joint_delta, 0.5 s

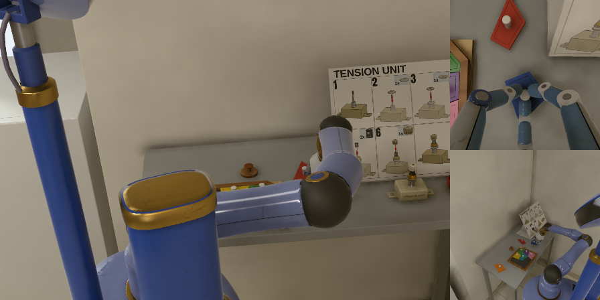R joints 130 73 84 110 109 -52 -70, 273 -455 48, 44 -12 -89, -65 -72 -23, 11, tips 0 -13 146, 11 7 146, -12 7 146. Torso joints 469. Camera -951 113 994, 82 -22 -52, -29 -95 -7

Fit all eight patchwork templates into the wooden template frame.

R511455498548479531619489t500505498i494496497m505497497
